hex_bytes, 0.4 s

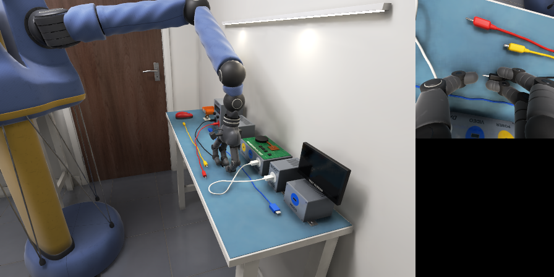R 71 482 782, -9 100 -4, -43 0 90, 25, tips 0 -25 164, 15 34 164, -15 13 164. Base. Camera 491, 0 42 91, 100 0 0

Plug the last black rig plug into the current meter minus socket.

8028047FC800800800DDF8007E080080075E82D80076681F800800800
